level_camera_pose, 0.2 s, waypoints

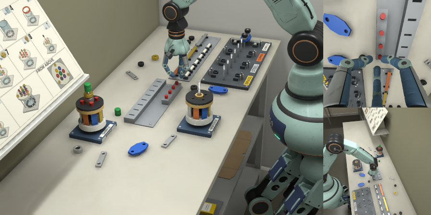R 25 899 1699, 1 100 -1, -64 1 77, 22, tips 0 -20 146, 16 9 146, -17 10 146. Base. Camera 977, -2 52 85, 100 4 0
R506725675501600499436501577022t500500500i500500500m500500500 B500500500

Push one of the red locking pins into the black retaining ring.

R505727678500600500436500577014t500504499i495497498m506497498
